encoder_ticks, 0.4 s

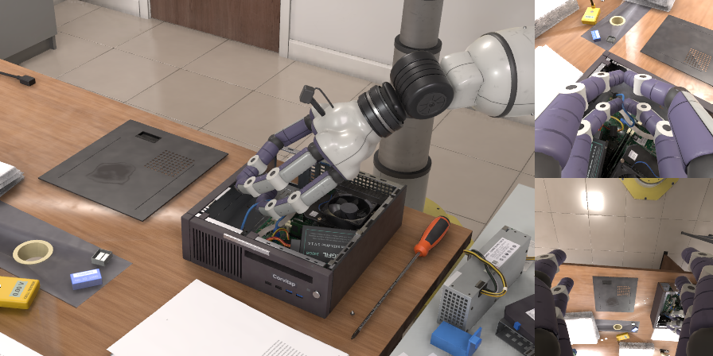R joints 140 28 -120 111 -50 75 146, 549 -157 364, 0 0 -100, -17 99 0, 202, tips 29 -117 235, 29 116 235, -29 116 235, -29 -116 235. L joints 74 41 -79 80 -85 39 -113, 973 199 117, 49 -61 -62, -78 -62 0, 0, tips 29 10 235, 29 -10 236, -29 -11 236, -29 9 235. Torso joints 590. Camera 1924 924 930, -67 -50 -55, -61 79 2
3637,2368,681,3315,1480,2900,3712,202,29,-117,235,29,116,235,-29,116,235,-29,-116,235,2888,2515,1151,2955,1082,2489,768,0,29,10,235,29,-10,236,-29,-11,236,-29,9,235,590

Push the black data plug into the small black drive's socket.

3637,2368,681,3315,1479,2900,3712,202,29,-117,235,29,116,235,-29,116,235,-29,-116,235,2917,2529,1085,3061,728,2457,1255,0,30,-7,227,29,17,223,-29,15,224,-29,-15,224,590
